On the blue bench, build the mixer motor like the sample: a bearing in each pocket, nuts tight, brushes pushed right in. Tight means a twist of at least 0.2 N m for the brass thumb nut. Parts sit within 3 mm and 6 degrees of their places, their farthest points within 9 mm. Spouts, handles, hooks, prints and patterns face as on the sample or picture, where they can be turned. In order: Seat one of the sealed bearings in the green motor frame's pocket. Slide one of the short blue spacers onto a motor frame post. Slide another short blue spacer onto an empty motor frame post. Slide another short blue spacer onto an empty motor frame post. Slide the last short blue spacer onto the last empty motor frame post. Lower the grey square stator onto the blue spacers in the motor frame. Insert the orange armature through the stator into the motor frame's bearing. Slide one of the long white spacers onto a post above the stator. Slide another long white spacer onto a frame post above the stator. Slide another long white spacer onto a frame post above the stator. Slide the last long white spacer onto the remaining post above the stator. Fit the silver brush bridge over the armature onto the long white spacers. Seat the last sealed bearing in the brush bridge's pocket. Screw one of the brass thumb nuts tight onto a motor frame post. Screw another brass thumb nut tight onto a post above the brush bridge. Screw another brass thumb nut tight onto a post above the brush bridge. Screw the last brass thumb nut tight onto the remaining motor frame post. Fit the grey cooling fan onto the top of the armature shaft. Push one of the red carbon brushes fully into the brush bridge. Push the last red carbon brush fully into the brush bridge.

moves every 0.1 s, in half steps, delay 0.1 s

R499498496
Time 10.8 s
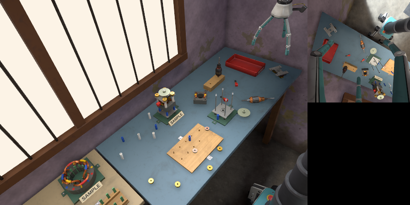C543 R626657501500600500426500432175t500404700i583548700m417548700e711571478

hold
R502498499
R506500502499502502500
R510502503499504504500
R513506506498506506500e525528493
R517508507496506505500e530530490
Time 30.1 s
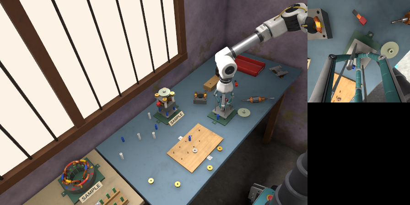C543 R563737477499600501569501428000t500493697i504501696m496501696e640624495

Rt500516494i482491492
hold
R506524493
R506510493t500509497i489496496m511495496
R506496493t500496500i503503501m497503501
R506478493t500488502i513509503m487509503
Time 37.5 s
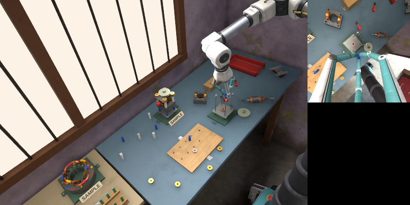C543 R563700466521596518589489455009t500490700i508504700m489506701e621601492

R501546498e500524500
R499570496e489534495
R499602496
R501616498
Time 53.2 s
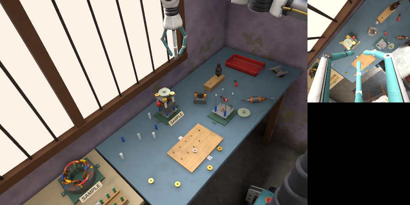C543 R500645483499600500587500451035t500477700i521512699m480512699e585585466

B495529551
B497519536
B498507517
hold
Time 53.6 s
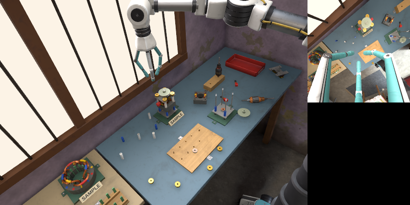C543 R473645448501600501593500464035t500476700i521512699m480512699e563585449

hold
hold
hold
hold
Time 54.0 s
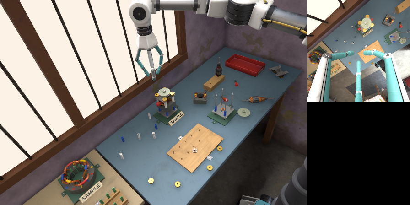C543 R476645452500600500593500464035t500476700i521512699m480512699e565585451

hold
hold
hold
hold
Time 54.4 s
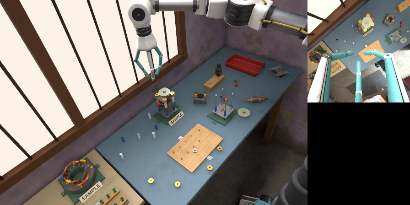C543 R474645450500600500594500465035t500476700i521512699m480512699e563585449

hold
hold
hold
R501504496e495510494
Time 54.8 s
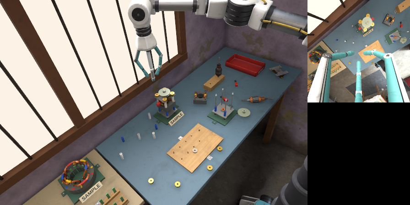C543 R475645450500600500594500465035t500477700i521512699m480512699e564585450

R502514494e495522494
R502530494e495536496
R501542496e495550496
R501554498e496560499
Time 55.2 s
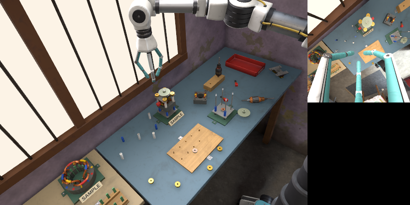C543 R475648450500600500594500465035t500476700i521512699m480512699e564587450

R501566496e496568501
R501564496e498566501
R501562496e496564501
R501556496e496562501
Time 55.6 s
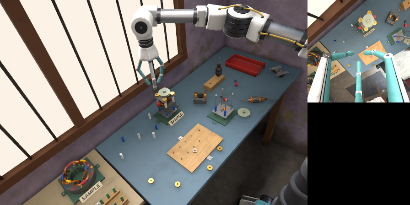C543 R474659450500600500593500465035t500476700i521512699m480512699e564598450

R503558497e495564503
R503556497e495562503
R501554496e495560503
R501554496e494560505
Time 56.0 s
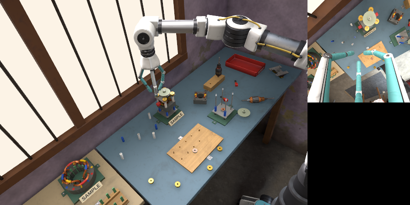C543 R475670450500600500594500465035t500476700i521512699m480512699e564608451

R501554496e494562507
R501554496e496562507
R501554496e495562509
R501552496e495560511
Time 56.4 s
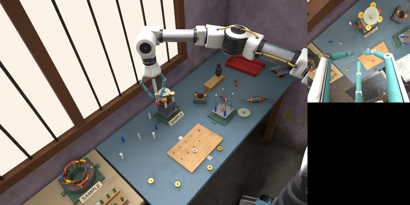C543 R474680450500600500594500465035t500476700i521512699m480512699e563619453

R501550496e497556512
R502544499e495550511
R503532497e493540508
R502522494e494536507
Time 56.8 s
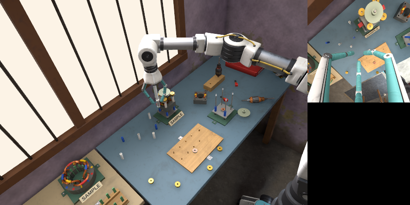C543 R474689450500600500593500465035t500477700i521512699m480512699e563628456

Re495526503
R501504496e496516501
hold
hold
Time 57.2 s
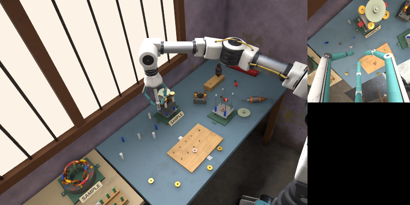C543 R474692450500600500594500465035t500476700i521512699m480512699e563633457

hold
hold
R501502498t500501500
R500512500m501499500
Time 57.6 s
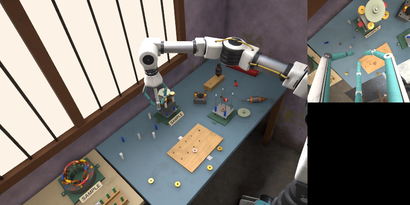C543 R475692450500600500594500465035t500476700i521512699m480512699e563633457

R494528505t500508498i491495497m510494497
R488552511t500502500i499499500m502499500
R483574516t500504499i496497499m505497499
R479600521t500498501i502501502m497502502
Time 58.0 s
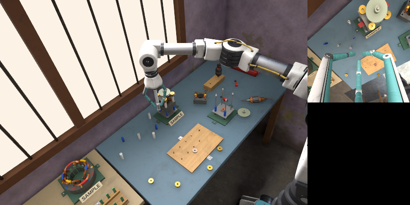C543 R474696451500600500594500465023t500482698i516509698m486508698e562635457

R476618526m498501501
R473628528t500498501
R473626528
R476612524
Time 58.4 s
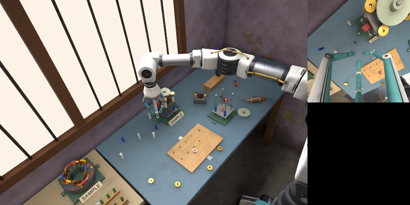C543 R469715456500600500593500465027t500480699i518510700m483510700e559645454

R481594522
R487568515
R491546508
R495522503
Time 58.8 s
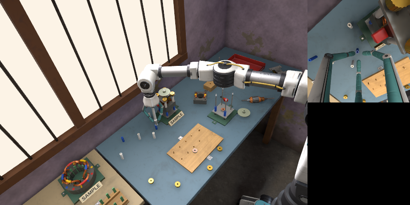C543 R466733460500600500593499465028t500480700i518510700m483510700e554655447

R500508500
hold
hold
hold
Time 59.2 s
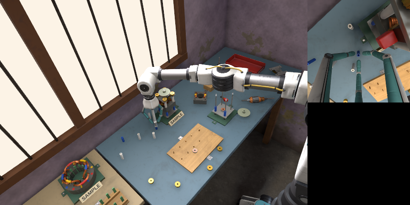C543 R465736461500600500594500465028t500480700i518510700m483510700e553656444

hold
R504496495
R504496493
hold
hold
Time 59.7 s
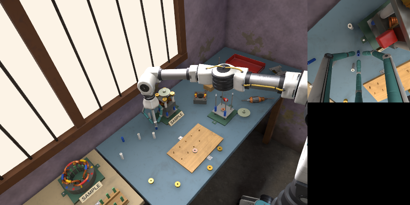C543 R465736461500600500594500465028t500480700i518510700m483510700e553656445

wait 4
R503514497
R503530497
R503540497
R501536498
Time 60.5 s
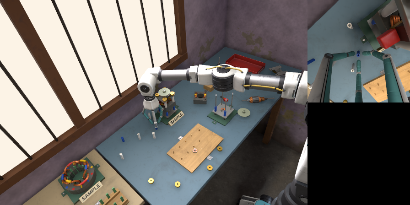C543 R465739461500600500594500465028t500480700i518510700m483510700e553657444

R501524496
hold
R503500497
hold
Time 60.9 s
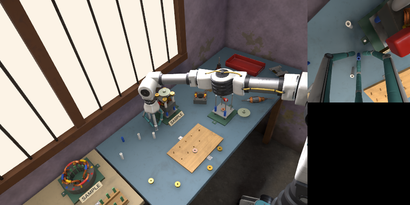C543 R464744461500600500594500465028t500480700i518510700m483510700e552660442

hold
hold
Rt500502501i498499501m502499501
hold
Rt500502501i498499501
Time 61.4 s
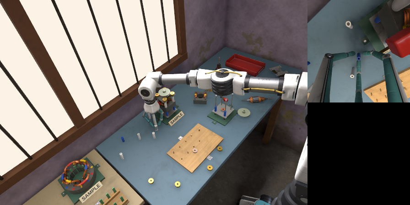C543 R464744461500600500594500465026t500481700i517510700m483510700e552660442

Rt500504500i497498500m503498500
Rt500504500i496498500m504498500
Rt500505499i496498499
Rt500505499i496498499m504498499
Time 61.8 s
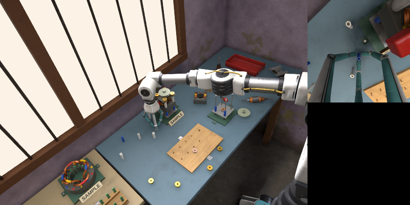C543 R464744461500600500594500465017t500485701i513508701m487507700e552660442

Rt500505499i496497499m504497499
Ri496498500
Rt500504500i497498500m504498500
Ri496498499m504498499
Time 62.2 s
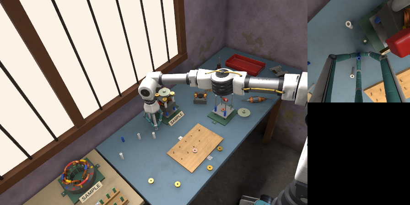C543 R464744461500600500594500465010t500489700i510506700m490506700e552660442

Rt500505500i495497499m505497499
Rt500505498i494496498m506496498
R503496497t500504498
R503482497t500502499m505496498
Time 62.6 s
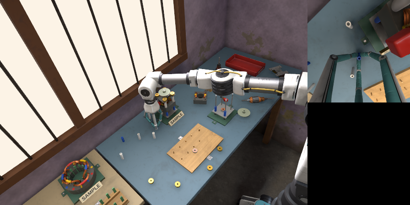C543 R464744461500600500594500465009t500491700i510506701m491506701e552660442

R506464495
R507434496
R513410498
R522384502
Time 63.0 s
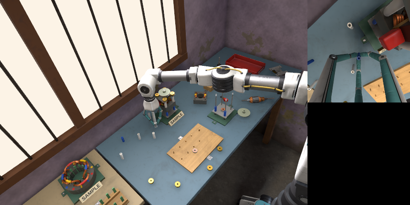C543 R465737461500600500593500465009t500489701i510505701m490505700e553658444

R536370506500498500500
R561370514
R586384519498496499500
R611414527499494498500
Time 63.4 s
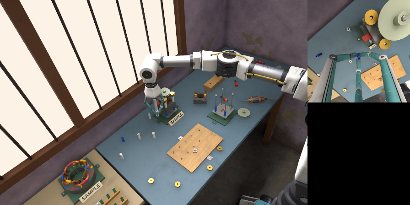C543 R471716463499600501594501465009t500489701i510505701m490505700e560646455

R628444532499492498500
R640468535499492498500
R644480536499492498500
R646484535499494498500
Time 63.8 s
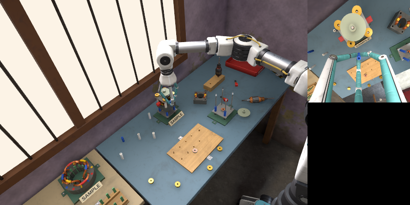C543 R493706469499600500595501469009t500489701i510505701m490505700e580640474

R644484534499494498500
R644482534499494498500
R644482536498492499500
R644482536500492500500
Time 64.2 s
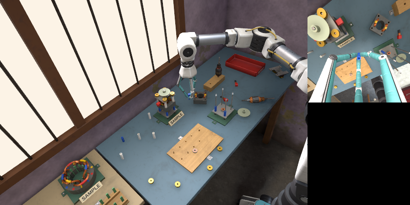C543 R519704475500600500596500473009t500489701i510505701m490505700e604640487

R644484536501492498500
R642482534499492498500
R638484533499492498500
R624486530
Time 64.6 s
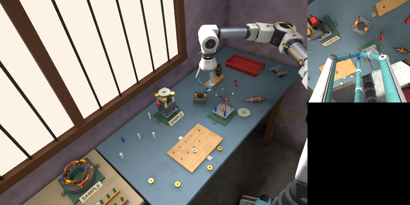C543 R544701482499600500598501478009t500489701i510505701m490505700e629641492

R605490525501496498500
R576496518501496498500
R551500511
R527500506
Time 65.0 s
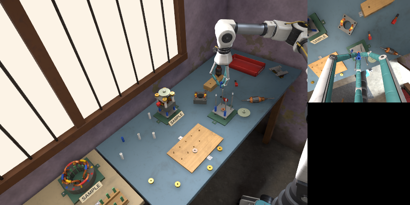C543 R562700487499600500598501481009t500489701i510505701m490505700e648643492

hold
R503498497
hold
hold
hold
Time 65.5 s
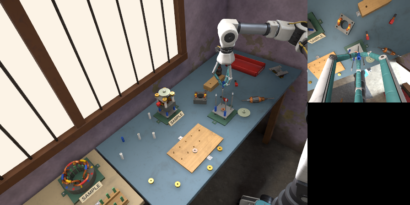C543 R564700487500600500598500481009t500489701i510505701m490505700e651643492

hold
R499498498
R496498499
hold
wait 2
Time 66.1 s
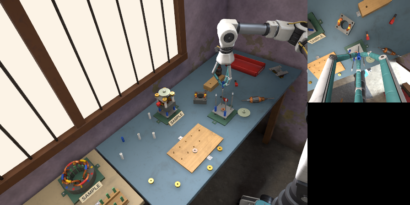C543 R564700488500600500598500481009t500489701i510505701m490505700e651643492

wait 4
R502504494502500501500
R500512494
R500522494
R499532496501500502500e511508499
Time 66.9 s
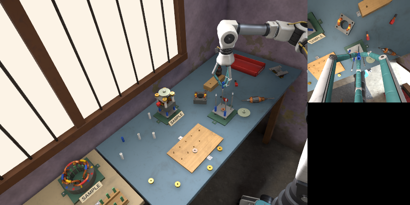C543 R564702487500600501598500481009t500489701i510505701m490505700e651644492

R501552496e515510498
R503572497
R501596496500500500500
R501610496
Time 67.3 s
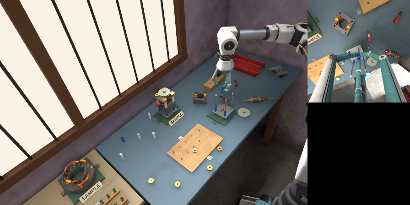C543 R564712487499600501598501481009t500489701i510505701m490505700e653645492

R501608496
R501594498
R501568498
R501546498
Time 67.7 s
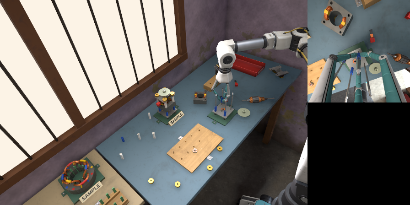C543 R564730487499600501598501481009t500489701i510505700m490505700e653651492

R501522496
R501508496
hold
hold
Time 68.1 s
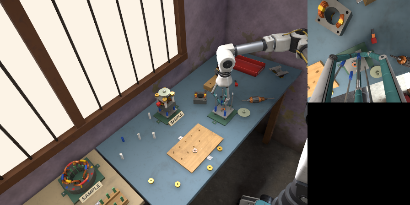C543 R564735487499600501598501481009t500489701i510505700m490505700e653653492

R501496498t500501499i497498499m501500499
R501492498t500499500i500499500m501500500
R501480498i501501500m499500500
R499464496t500499500i502501500m499501500
R499440496t500498500i502502500m498501500
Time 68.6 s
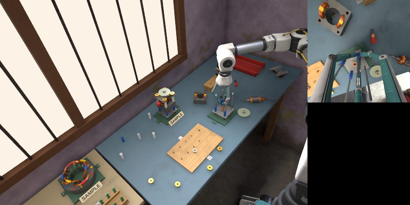C543 R564733487499600501598501481012t500488701i511506701m489505701e653652492

R497416497t500497500i503502500m497502500e500474500
R495392496t500493499i506504499m494504499
R487376496500498500500t500490499i509505499m491506499
R464372494500494500500i506504499m493504499
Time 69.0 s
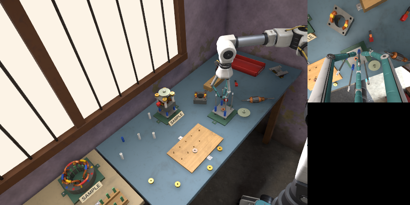C543 R563719487499600501598501481023t500482700i516509700m485508700e653648492

R440382493501488498500
R407408489499484498500
R383436486499480498500
R371456485499478498500e369468493
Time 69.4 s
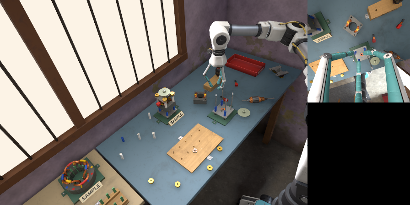C543 R551700486499600500599501488035t500476700i520512699m479511699e642642493

R369464484500478500500e371470485
R384468484502482501500
R404474486502484501500
R431480492502488501500
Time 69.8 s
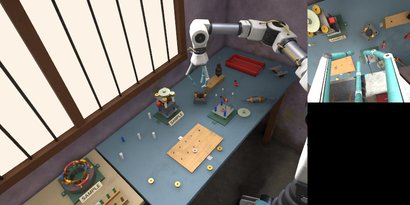C543 R530694484501600500600499501035t500476700i520512699m479511699e619637491

R454484495499492502500
R476490495
hold
hold
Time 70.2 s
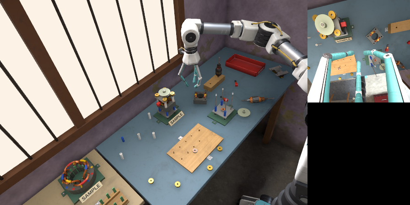C543 R521692484500600500600500505035t500476700i520512699m479511699e609635488

hold
B500501501
B504506509
B510514523
B517523540
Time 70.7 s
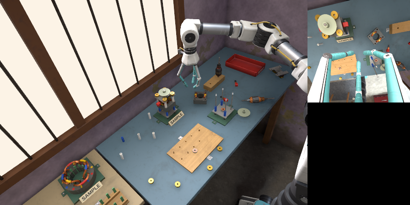C543 R519692482499600499600501507035t500476700i520512699m479511699e607635488

B523531554
B527538564
R497496491502500499500 B529541569
B529540571
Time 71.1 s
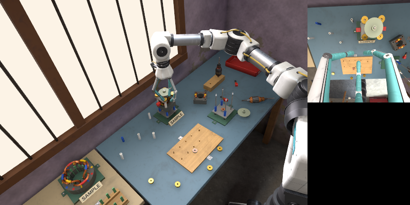C543 R482692458500600499597500523035t500476700i520512699m479511699e572635479

B528537567
B524532558
B519525545
B512516530
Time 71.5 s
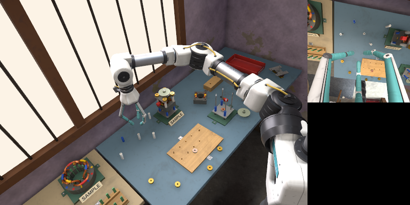C543 R446692423501600501591499540035t500476700i520512699m479511699e530635461

B506506514
hold
hold
hold
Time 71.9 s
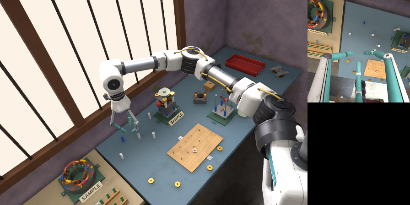C543 R441692417500600500590500544035t500476700i520512699m479511699e520635456

R499498496
hold
hold
hold
